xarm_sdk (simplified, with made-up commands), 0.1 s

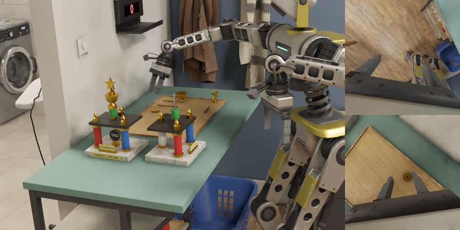R 460 -580 114, 40 11 -91, 27 -96 0, 50. L 308 350 229, 0 0 -100, 0 -100 0, 110. Base. Camera 937 1616 793, -23 -91 -34, -96 26 -5
right.set_servo_cartesian([460.2, -580.0, 113.9, -179.9, -24.3, 15.6])
right.set_gripper_position(383)
left.set_servo_cartesian([307.6, 350.4, 229.3, 179.9, 0.0, 0.0])
left.set_gripper_position(850)
base.move(0.0, 0.0, 0.0)

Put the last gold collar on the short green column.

right.set_servo_cartesian([459.1, -590.9, 79.4, -180.3, -24.8, 15.9])
left.set_servo_cartesian([307.4, 350.5, 229.5, 179.9, 0.0, 0.0])
